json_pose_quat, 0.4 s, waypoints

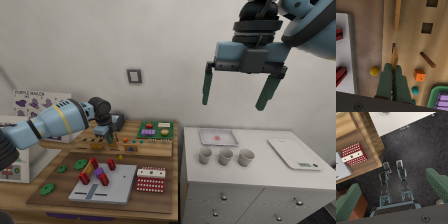R 426 -73 441, 0 0 -100, 0 -100 0, 110. L 535 406 100, 0 0 -100, 100 0 0, 4. Base. Camera 142 19 579, 82 18 -54, 21 -98 0
{"right": {"position": [0.426, -0.073, 0.441], "rotation": [0.000, -1.000, 0.001, 0.000], "gripper": 0.110}, "left": {"position": [0.535, 0.406, 0.100], "rotation": [0.000, 0.707, 0.707, 0.002], "gripper": 0.004}, "base": [0.000, 0.000, 0.000]}

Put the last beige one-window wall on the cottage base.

{"left": {"position": [0.508, 0.394, 0.143], "rotation": [0.000, 0.842, 0.539, 0.001], "gripper": 0.000}}
